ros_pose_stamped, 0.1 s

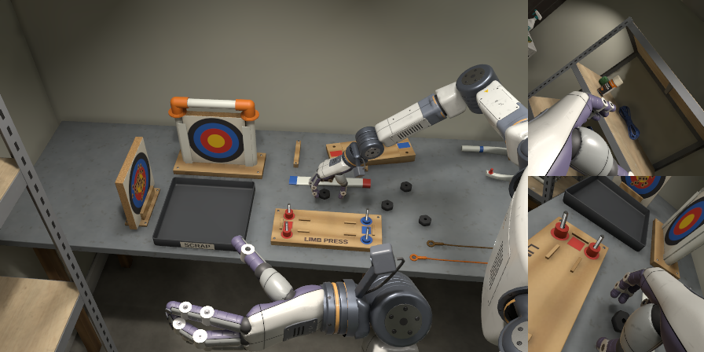R 562 -411 873, -1 7 -100, 99 16 0, 57, tips 15 11 124, 24 83 125, 6 83 125, -10 40 66, -22 40 59. L 499 405 1553, 96 -26 9, -26 -97 0, 96, tips 15 12 123, 21 -106 124, 4 -106 125, -13 -107 122, -28 -104 102. Base. Camera 279 735 2091, 28 -66 -70, -93 -36 -4
right_pose: {position: {x: 0.5615, y: -0.4106, z: 0.8732}, orientation: {x: -0.647, y: -0.762, z: -0.020, w: 0.027}}
right_gripper: {position: 0.0569}
right_thumb: {thumb_x: 0.0150, thumb_y: 0.0108, thumb_z: 0.1241}
right_index: {index_x: 0.0239, index_y: 0.0826, index_z: 0.1250}
right_middle: {middle_x: 0.0064, middle_y: 0.0828, middle_z: 0.1255}
right_ring: {ring_x: -0.0098, ring_y: 0.0401, ring_z: 0.0658}
right_little: {little_x: -0.0216, little_y: 0.0396, little_z: 0.0591}
left_pose: {position: {x: 0.4987, y: 0.4045, z: 1.5528}, orientation: {x: 0.670, y: -0.086, z: 0.731, w: 0.097}}
left_gripper: {position: 0.0960}
left_thumb: {thumb_x: 0.0150, thumb_y: 0.0120, thumb_z: 0.1231}
left_index: {index_x: 0.0211, index_y: -0.1056, index_z: 0.1242}
left_middle: {middle_x: 0.0039, middle_y: -0.1062, middle_z: 0.1253}
left_ring: {ring_x: -0.0126, ring_y: -0.1069, ring_z: 0.1215}
left_little: {little_x: -0.0282, little_y: -0.1044, little_z: 0.1022}
base: {forward: 0.0000, left: 0.0000, turn_left: 0.000}

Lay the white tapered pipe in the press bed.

right_pose: {position: {x: 0.5653, y: -0.4266, z: 0.8733}, orientation: {x: -0.736, y: -0.677, z: -0.019, w: 0.022}}
right_gripper: {position: 0.0568}
right_thumb: {thumb_x: 0.0151, thumb_y: 0.0109, thumb_z: 0.1241}
right_index: {index_x: 0.0239, index_y: 0.0827, index_z: 0.1249}
right_middle: {middle_x: 0.0065, middle_y: 0.0823, middle_z: 0.1254}
right_ring: {ring_x: -0.0098, ring_y: 0.0406, ring_z: 0.0652}
right_little: {little_x: -0.0214, little_y: 0.0397, little_z: 0.0591}
left_pose: {position: {x: 0.4979, y: 0.4041, z: 1.5529}, orientation: {x: 0.670, y: -0.086, z: 0.731, w: 0.097}}
base: {forward: -0.0001, left: 0.0000, turn_left: 0.000}
